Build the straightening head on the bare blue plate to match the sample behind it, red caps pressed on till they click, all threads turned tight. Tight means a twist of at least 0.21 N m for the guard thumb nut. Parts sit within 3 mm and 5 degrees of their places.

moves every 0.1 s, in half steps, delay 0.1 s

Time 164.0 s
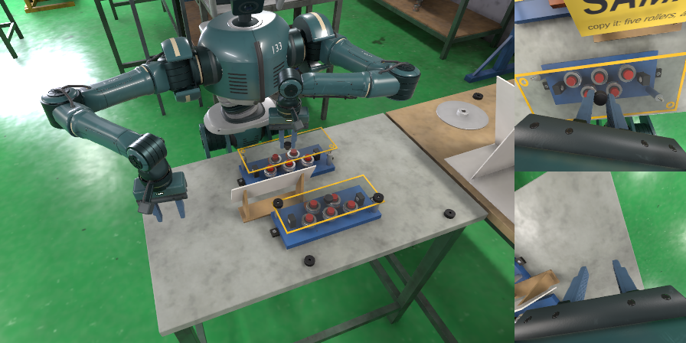C546 R443670376500600500402500482045e382616419 L519672444500600500400500501023e594623451

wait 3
L500504502
L502508502500502500500
L502514502
L500516502
L500518502
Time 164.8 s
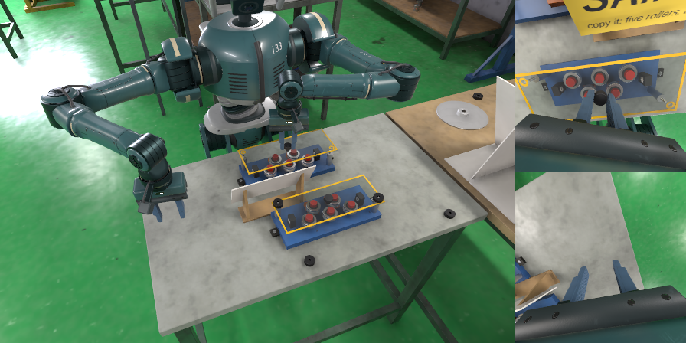C546 R443670376500600500402500482045e382616419 L519674444500600500400500502023e594624452

L500518500
L500518500
L500516500
L500510500
hold
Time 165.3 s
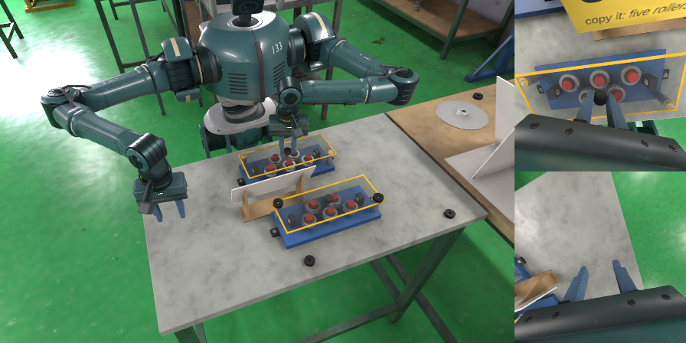C546 R443670376500600500402500482045e382616419 L519679444500600500400500502023e594627452

hold
L500504500500500500510
L500504500500500500508
hold
hold
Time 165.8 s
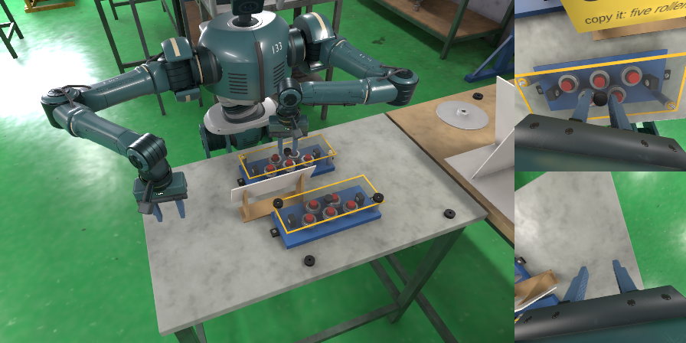C546 R443670376500600500402500482045e382616419 L519679444500600500400500502031e594627452

L500484500
L502456498
L522444490500492500511
L558452477500480500500
L586476466500470500500
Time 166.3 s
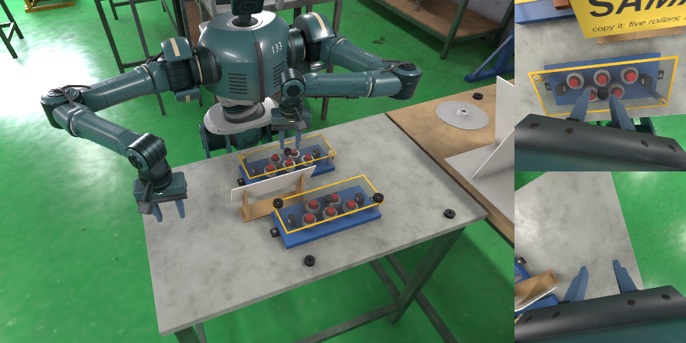C546 R443670376500600500402500482045e382616419 L522671443500600500400500498040e595624453

L602496459500464500500
L604512457500462500500
L604516455500462500500
L606516457500462498500
L606514457500462498500
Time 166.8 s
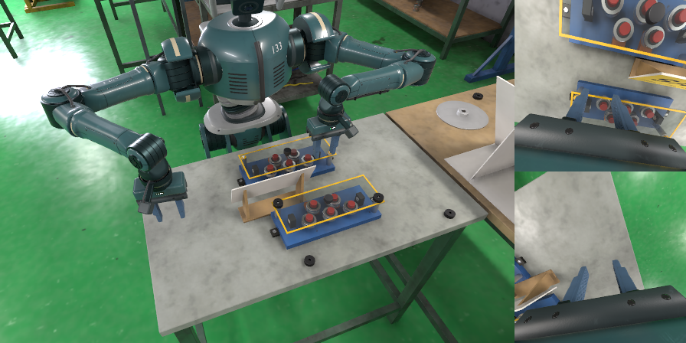C546 R443670376500600500402500482045e382616419 L548671432499600500406499466042e611624470

L606514457500462500500
L604514455500464500500
L606514456500462498500
L604514457498462498500e508496520
L604514457498462498500
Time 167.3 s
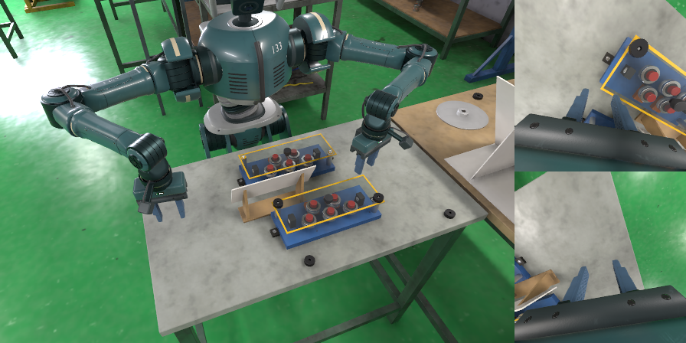C546 R443670376500600500402500482045e382616419 L578676419500600501425500434042e617626483

L604514455498464500500
L604514455500464500500
L604514455500462498500
L604514455498462498500
L602514457498462498500
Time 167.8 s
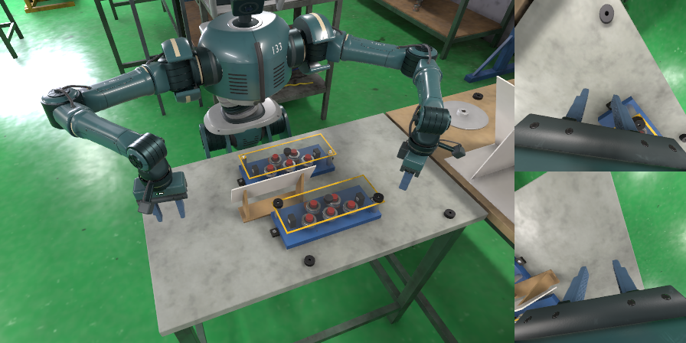C546 R443669376500600500402500482045e382616419 L603679408500600501448500414042e617626483

L603514455498464500500
L605514453498464500500
L592524459500468498500
L567542468500474498500
L540546481498484498500
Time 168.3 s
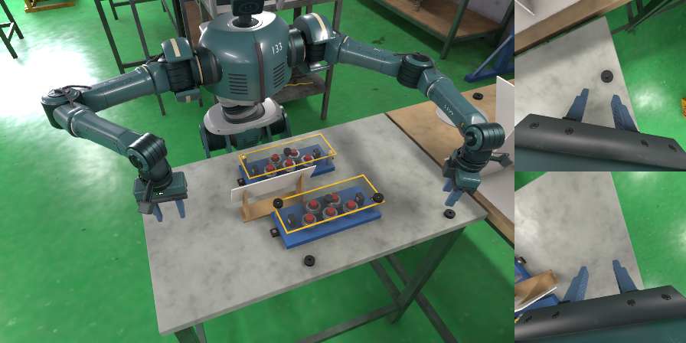C546 R443670376500600500402500482045e382616419 L629685397499600501479501402042e610629470

L518534491
L503516494
hold
L496504497
hold
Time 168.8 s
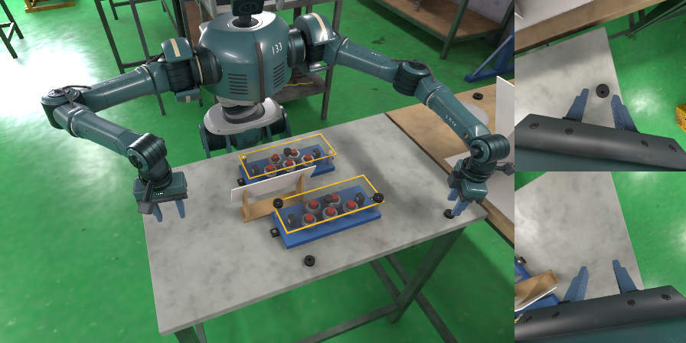C546 R443670376500600500402500482045e382616419 L632690396500600500482500402042e609631468

hold
hold
L499514496
L498526491
L497534493
L499530496500500500479
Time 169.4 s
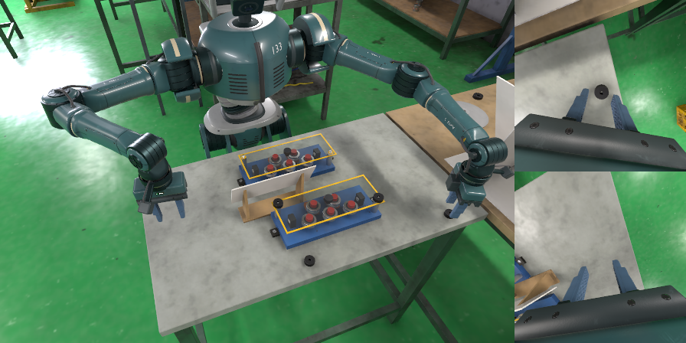C546 R443670376500600500402500482045e382616419 L631694395500600500482500402042e607633466

L500520500
L500510500
L500502500
hold
L500502500500500500492
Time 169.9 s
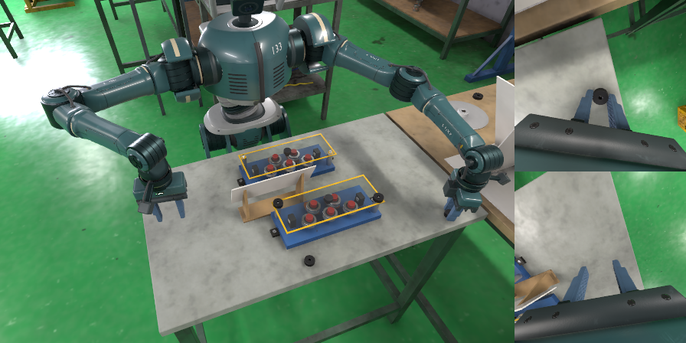C546 R443670376500600500402500482045e382616419 L631697394500600500482500402027e607634465

hold
L498500502500498500500
L482486511500492500500
L461470525500484500500
L435460542500476500500
L416466555500470500500
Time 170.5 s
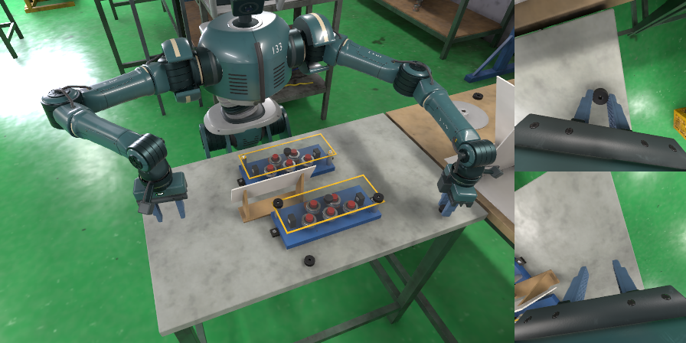C546 R443670376500600500402500482045e382616419 L626693398500600500489500401027e610633470

L407470559500466502500
L407472559500464502500
L407470559502464502500e518486544
L407470559502464500500e515484540
L407470559500464500500
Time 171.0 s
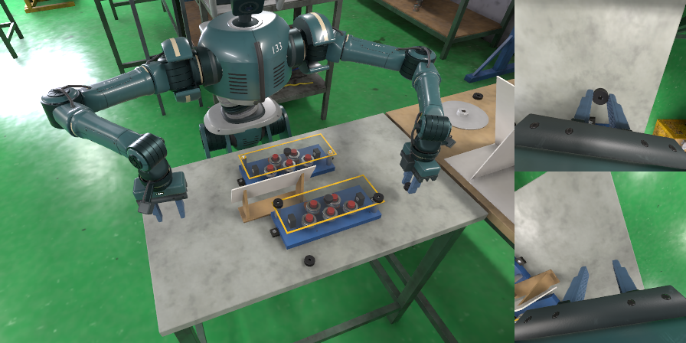C546 R443669376500600500402500482045e382616419 L603686413500600500519500402027e618630486

L407472559500462502500
L407472559502464502500
L407472559502464502500
L405470559500464500500
L407470559500464500500
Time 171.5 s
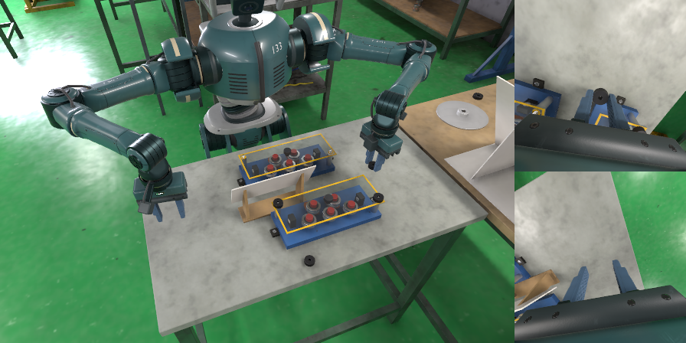C546 R443670376500600500402500482045e382616419 L579679429500600500549500413027e620628492

L407470559502464500500
L407472557502464502500e493482472
L417484551500468502500e492486470
L431496542500474500500
L458506526502484500500
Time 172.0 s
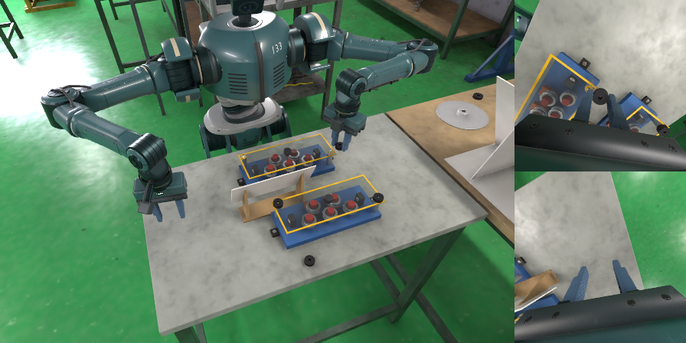C546 R443670376500600500402500482045e382616419 L557673444500600499573499432027e619625487

L484508509
L498508502
L500504500500494500500
L500502500500462500500
L500500500498426500500
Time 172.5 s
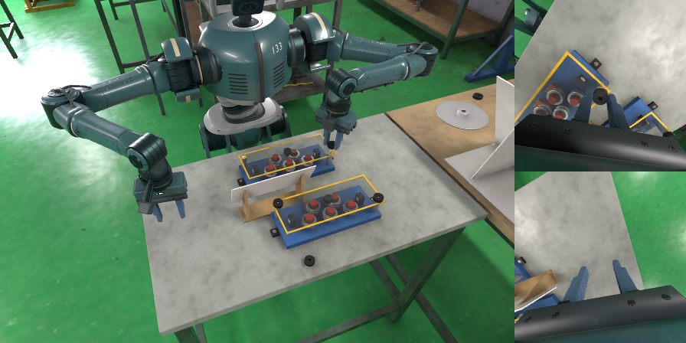C546 R443670376500600500402500482045e382616419 L553674446500600500582500443027e618626484

L500500498498404500500
L500500500500400500500
L500500500500402500500
L500500500500402500500e500494500
L500500500500402500500
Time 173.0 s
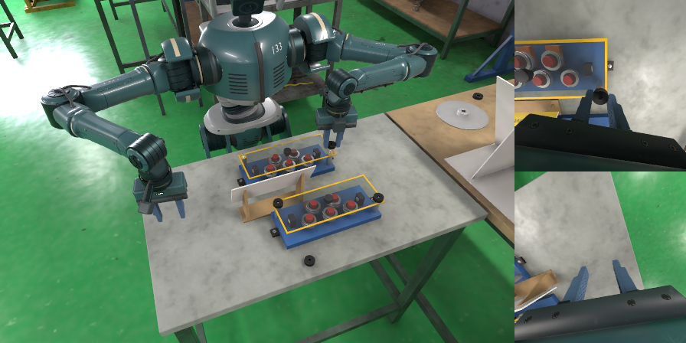C546 R443670376500600500402500482045e382616419 L553674446500600500599500517027e618626484

L500500500500408500500
L500498500500440500500
hold
L500500500500496500500
hold
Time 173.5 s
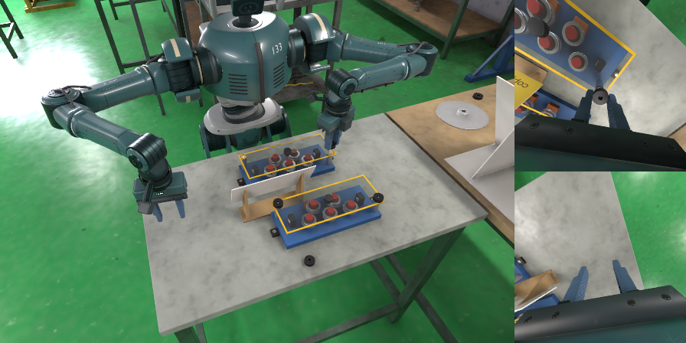C546 R443670376500600500402500482045e382616419 L553674446500600500576500565027e618626484

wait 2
L501504496
L501508494
L501512496
L500512498
L500510500
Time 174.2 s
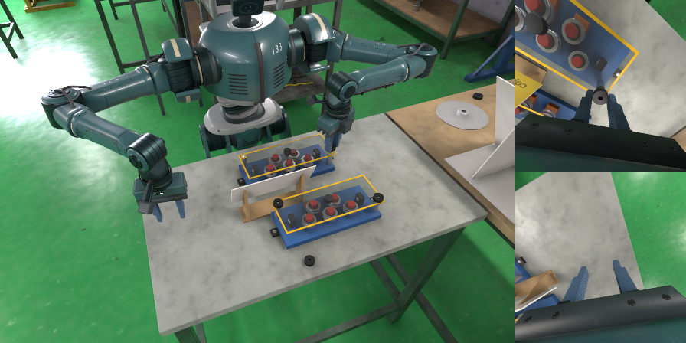C546 R443670376500600500402500482045e382616419 L553676445500600500576500565027e618626484

L500510500
L500510500
L502508500500502500500
L500508500500514500500
L500506500500534500500
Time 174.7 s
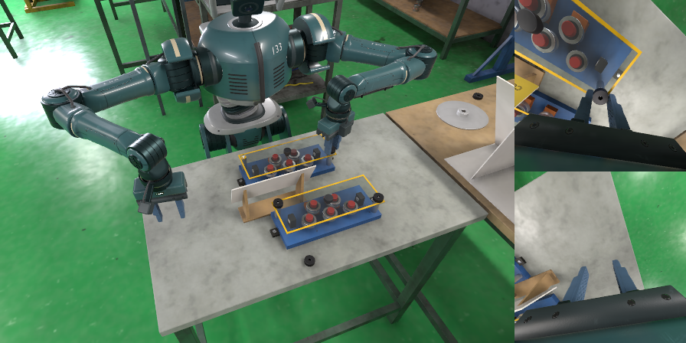C546 R443670376500600500402500482045e382616419 L553679445500600500577500564026e618628484

L500504500500568500500
L500504500500590500500e500496500
L500504500500568500500
hold
L502504500500506500500
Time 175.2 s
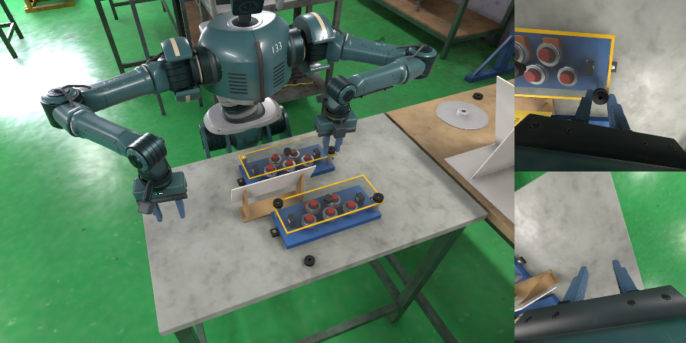C546 R443670376500600500402500482045e382616419 L553679445500600500599500516026e618627484

hold
hold
L502504500500546500500
L502504500500590500500
L502504500500614500500
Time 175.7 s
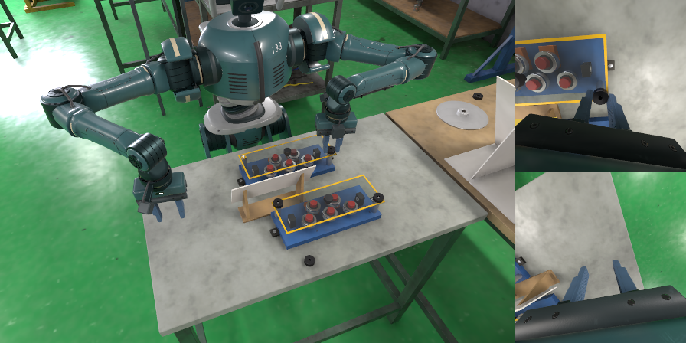C546 R443670376500600500402500482045e382616419 L553679445500600500599500485026e618627484

L502504500500616500500e502496502
L502504500500616500500
L504504499502616498500
L504504499502616498500
L504504499500616500500
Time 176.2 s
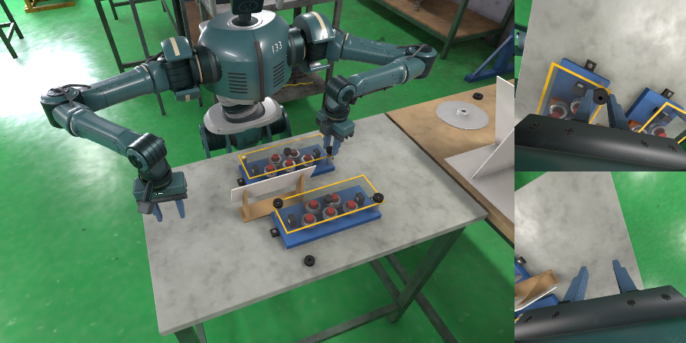C546 R443670376500600500402500482045e382615419 L553679445500600500548500412026e618627484

L504504499500616500500
L505504497500616500500e502496502
L505504497500614500500
L505504497500614500500
L505504495500616500500
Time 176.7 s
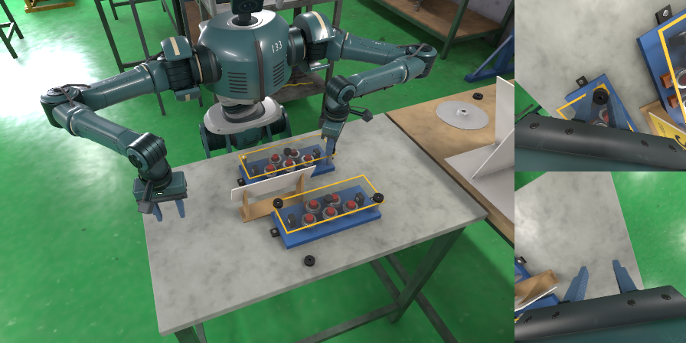C546 R443669376500600500402500482045e382615419 L553679445499600500450500414026e618627484

L505502495500616500500
L505502495500616500500e498494498
L503502496500616500504
L503502496498616500500
L503502496500618500500
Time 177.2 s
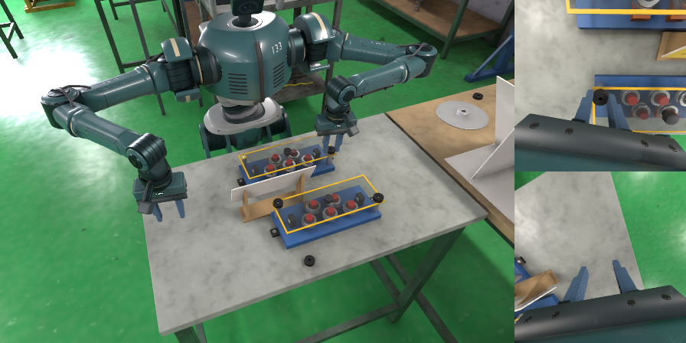C546 R443670376500600500402500482045e382616419 L553679445500600501400500498025e618626484

L503502496500618500500
L503502496500608500500e500496500
L503502496500570500500
hold
L503502496500506500500
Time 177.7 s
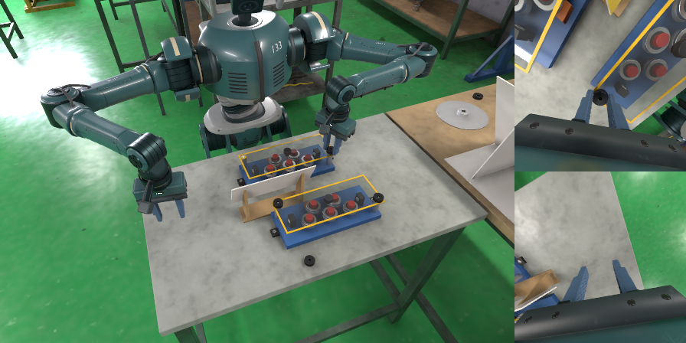C546 R443669376500600500402500482045e382615419 L553679445500600500431500572025e618626484

hold
hold
L503502496500500500513
hold
hold
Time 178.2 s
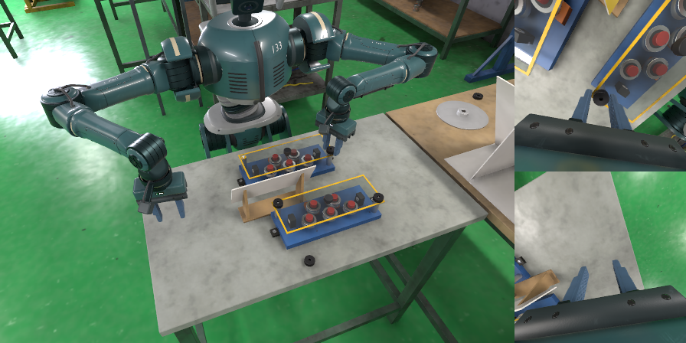C546 R443670376500600500402500482045e382615419 L553679445500600500432500573035e618626484

hold
L500498502
L500484500
L500466500
L500450500
L498446500
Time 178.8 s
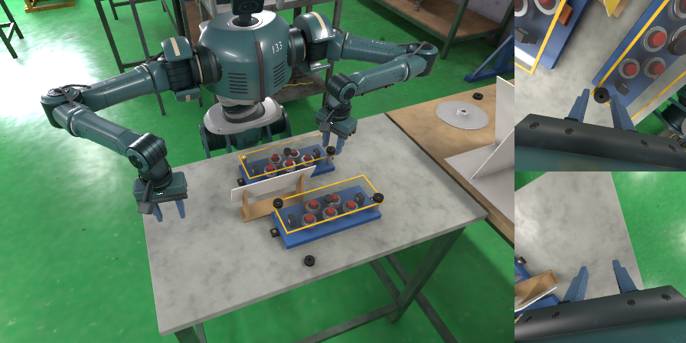C546 R443670376500600500402500482045e382615419 L553675445500600500432500573038e618623484

L500452500
L500466500
L500482500
hold
hold
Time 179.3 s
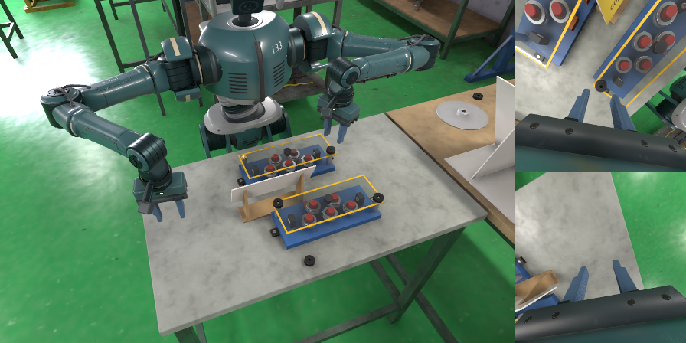C546 R443670376500600500402500482045e382615419 L553666445500600500432500573038e618620483

hold
B499499498
B497494494
B495486487
B492478480
B489473474
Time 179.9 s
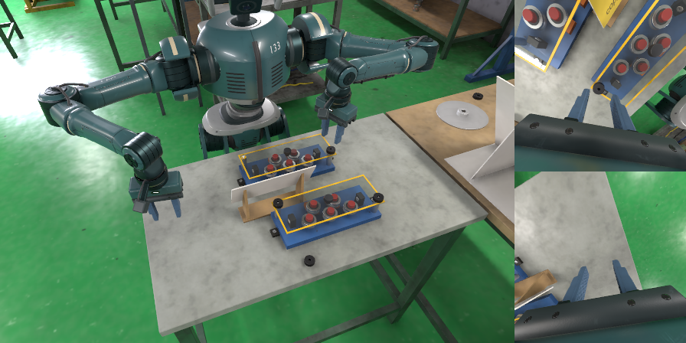C546 R438669377499600500401499484045e378615421 L550666444500600500433500574038e614620481

B487469470
B486466468
B486465467
B487466467
B488470470
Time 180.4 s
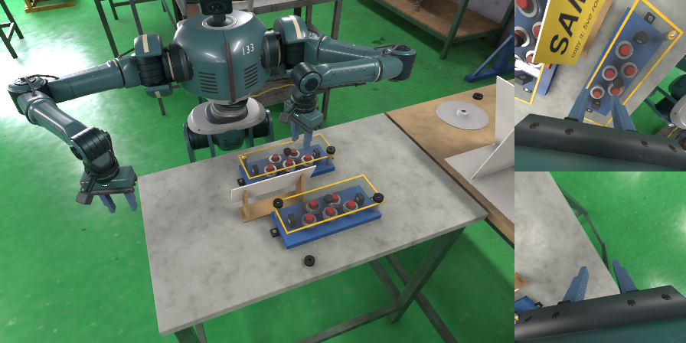C546 R407670384500600500400500494045e352615434 L525666439500600500441500581038e594620469

B490475475
B492480481
B495486487
hold
hold
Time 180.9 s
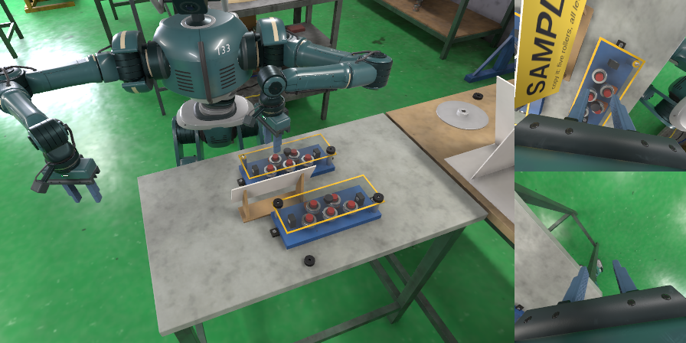C546 R384670391500600500400500503045e333615447 L506666436500600500448500585038e577620460

hold
hold
hold
L500470498500498500500
L504442490500496500504
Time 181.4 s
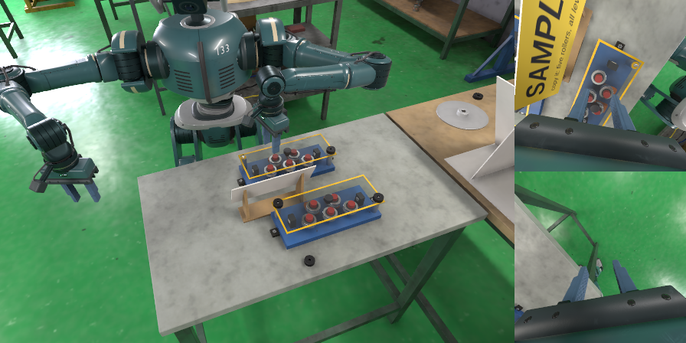C546 R384670391500600500400500503045e333615447 L506665436500600500448500586038e577619460

L509428468500486500500
L517434444500474500500
L523464424500466500500
L527498416500462500500
L529520413500462498500e490506484
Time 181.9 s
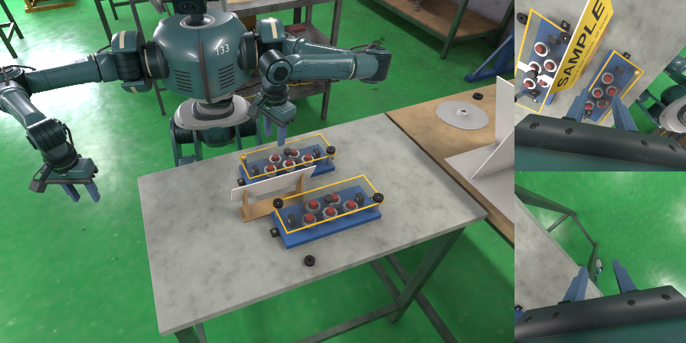C546 R384670391500600500400500503045e333615447 L509651426500600500435500576042e575614458

L527524414500462498500e486504480
L527524414498460500500e484506478
L527526414498460500500e482510476
L529528413498460498500e478504474
L526528412498460498500e471506468
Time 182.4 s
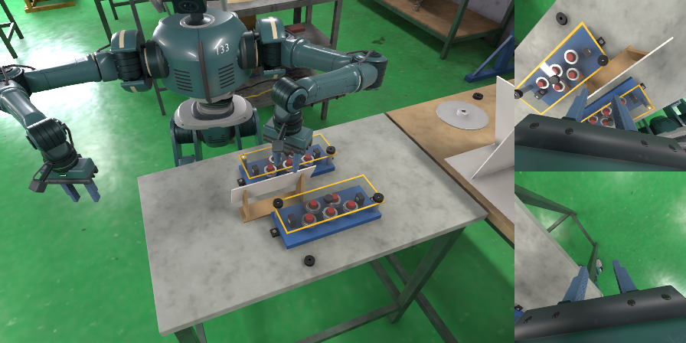C546 R384670391500600500400500503045e333615447 L517657401500600501411499546042e570616451

L526524412498460500500
L527526414498462500500
L528528411498462498500
L528528411498460498500
L526532412498460500500
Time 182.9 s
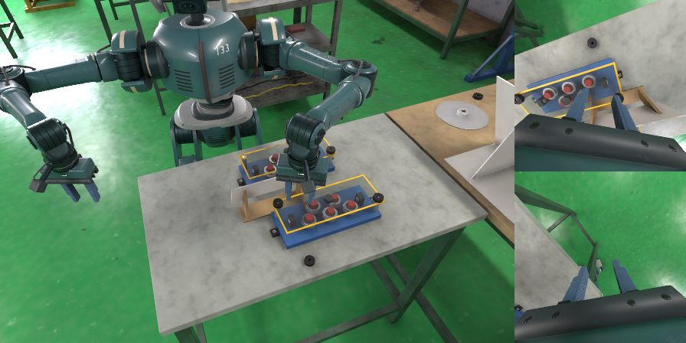C546 R384670391499600500400500503045e333615447 L523663381500600501401500516042e562618444

L527540416498462500500
L523564428498468498500
L517586444498474498500
L509596468498486498500
L504592488
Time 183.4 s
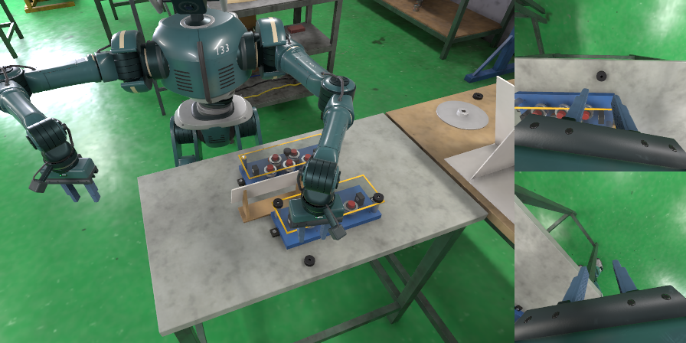C546 R384670391500600500400500503045e333615447 L529676361499600501401499485042e547623434

L502566498
L500534500
L498512500
L498506500
hold
